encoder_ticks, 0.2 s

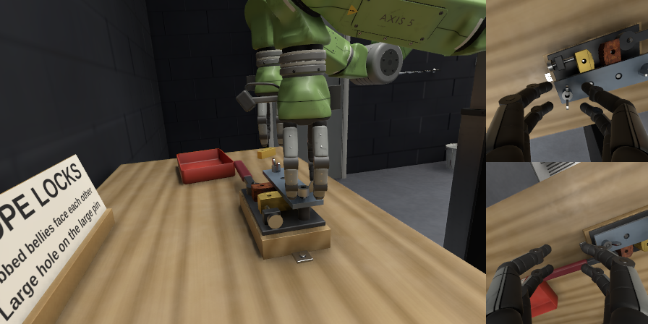R joints -10 -15 52 81 108 162 50, 451 -130 989, 0 0 -100, 37 93 0, 46, tips 18 -31 146, 18 31 147, -18 31 147, -18 -31 147. L joints -15 -16 67 55 131 133 -145, 478 89 960, 0 0 -100, -36 -93 0, 44, tips 18 30 147, 18 -31 147, -18 -30 147, -18 30 146. Torso joints 820. Base. Camera 634 440 1100, -18 -95 -27, -98 21 -7
1929,1879,2640,2965,3274,3887,2615,46,18,-31,146,18,31,147,-18,31,147,-18,-31,147,1875,1861,2811,2670,3540,3561,401,44,18,30,147,18,-31,147,-18,-30,147,-18,30,146,820,0,0,2048

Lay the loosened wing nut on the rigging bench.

1929,1880,2639,2964,3275,3887,2615,46,18,-31,146,18,31,147,-18,31,147,-18,-31,147,1874,1872,2803,2668,3539,3563,429,34,18,24,147,18,-26,147,-18,-25,147,-18,27,146,820,0,0,2048
